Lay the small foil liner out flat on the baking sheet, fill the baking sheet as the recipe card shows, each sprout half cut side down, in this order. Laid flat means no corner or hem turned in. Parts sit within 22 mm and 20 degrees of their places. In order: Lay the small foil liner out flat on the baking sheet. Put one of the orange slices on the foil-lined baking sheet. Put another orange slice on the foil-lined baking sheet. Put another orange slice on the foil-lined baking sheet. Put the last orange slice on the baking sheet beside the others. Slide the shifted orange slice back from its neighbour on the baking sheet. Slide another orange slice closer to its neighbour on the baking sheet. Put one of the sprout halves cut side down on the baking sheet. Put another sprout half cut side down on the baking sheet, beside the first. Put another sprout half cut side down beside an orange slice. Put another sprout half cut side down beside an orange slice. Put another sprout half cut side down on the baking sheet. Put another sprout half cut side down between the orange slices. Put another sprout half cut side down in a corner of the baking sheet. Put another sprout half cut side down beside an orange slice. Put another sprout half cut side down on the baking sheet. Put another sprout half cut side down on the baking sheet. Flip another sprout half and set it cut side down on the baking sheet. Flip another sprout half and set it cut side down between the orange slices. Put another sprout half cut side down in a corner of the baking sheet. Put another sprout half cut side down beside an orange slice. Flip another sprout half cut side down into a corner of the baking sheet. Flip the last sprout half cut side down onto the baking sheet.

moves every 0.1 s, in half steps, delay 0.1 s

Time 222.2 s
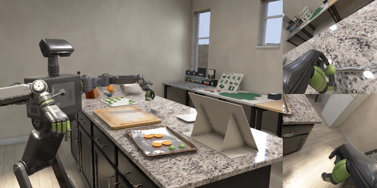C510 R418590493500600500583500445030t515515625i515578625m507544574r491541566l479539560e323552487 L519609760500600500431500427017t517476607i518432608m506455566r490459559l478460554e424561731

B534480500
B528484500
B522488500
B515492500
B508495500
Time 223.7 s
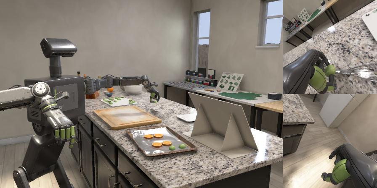C510 R427589476500600500583500445030t515515625i515578625m507544574r491541566l479539560e333552467 L527609743500600500432500427017t517476607i518432608m506455566r490459559l478460554e434561711

L499498444500506500500
L496498414500512500500
L496500391500516500500
L497502378500518500500
L497502374500520500500e504504499
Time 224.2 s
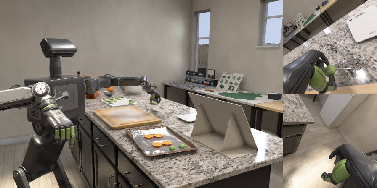C510 R427589476500600500583500445030t515515625i515578625m507544574r491541566l479539560e333552467 L527610723501600500425500434017t517476607i518432608m506455566r490459559l478460554e431561712

L498502370500522500500e513506496
L498502370501524502500e522498496
L499502371501524502500e531496491
L496504370500526500500
L500500369498528499500
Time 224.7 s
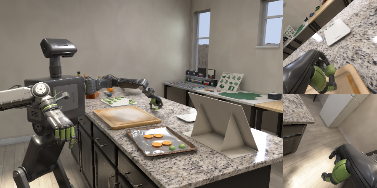C510 R427589476500600500583500445030t515515625i515578625m507544574r491541566l479539560e333553467 L527611688500600501413501451017t517476607i518432608m506455566r490459559l478460554e435561711

L497506372499528502500
L496502370500528500500
L497502372500528500500
L497504372500528500500
L497502374500526500500
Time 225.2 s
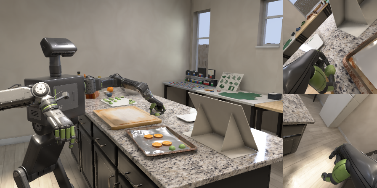C510 R427589476500600500583500445030t515515625i515578625m507544574r491541566l479539560e333552467 L527613653500600500403500476017t517476607i518432608m506455566r490459559l478460554e450558706

L497502374498526501500
L498502370498528501500
L497502372500528500500
L495502373500526500500
Re498500501 L495502374498524499500e567494421
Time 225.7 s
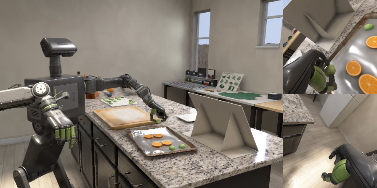C510 R427589476500600500583500445030t515515625i515578625m507544574r491541566l479539560e333552467 L527614618500600501400500501017t517476607i518432608m506455566r490459559l478460554e470557691

L495502374498524499500e562492412
L497500372500524500500e559494406
L497500374500522500500e551500402
L497502374498520499500e543500396
L496502376498518499500e535502396
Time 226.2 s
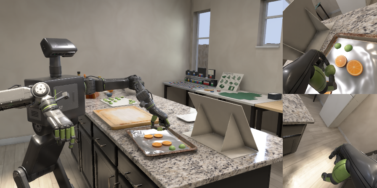C510 R427589476500600500583500445030t515515625i515578625m507544574r491541566l479539560e333552467 L527616583500600500403500523017t517476607i518432608m506455566r490459559l478460554e487556667

L495502389500514500500e526504401
L495500408500508500500e517500412
L496500435
L499498459
L498498480
